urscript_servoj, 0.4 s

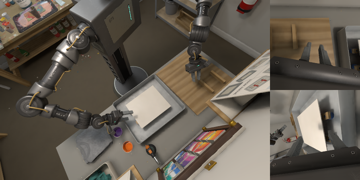R joints 57 86 -94 112 -11 17 -44, 439 -389 116, 46 67 -58, -16 -58 -80, 76. L joints 95 19 -115 92 -39 -19 -52, 654 71 144, 49 -30 -82, -51 -86 0, 24. Torso joints 772. Base. Camera 645 -405 915, -33 21 -92, 78 62 -14
servoj([0.9973, 1.4960, -1.6424, 1.9474, -0.1889, 0.2963, -0.7767]) # right
rq_move(80) # right
servoj([1.6588, 0.3285, -2.0157, 1.6000, -0.6830, -0.3268, -0.9022]) # left
rq_move(200) # left
set_torso([0.772])
set_base([0.000, 0.000, 0.0000])

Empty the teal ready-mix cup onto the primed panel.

servoj([1.0120, 1.5282, -1.6266, 1.9712, -0.2143, 0.3039, -0.7713]) # right
servoj([1.6596, 0.3296, -2.0156, 1.6032, -0.6831, -0.3286, -0.9012]) # left
set_base([0.000, 0.000, 0.0003])
